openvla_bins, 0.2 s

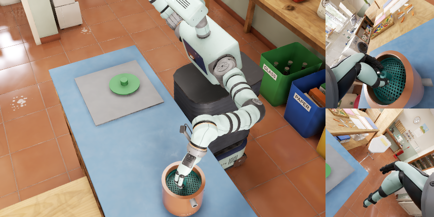R -279 -554 1491, 1 68 73, -88 35 -32, 81, tips 13 -10 103, 18 89 104, 3 90 105. L 68 237 1143, -1 67 74, 53 -62 57, 28, tips 13 -19 105, 18 -60 105, 3 -59 105. Base. Camera 1126, -1 -68 -73

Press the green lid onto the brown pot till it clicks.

128 128 128 128 128 128 255 128 128 128 128 128 128 128 128 128 127 108 110 128 128 128 98 128 129 128 128 126 128 128 126 129 128 128 128
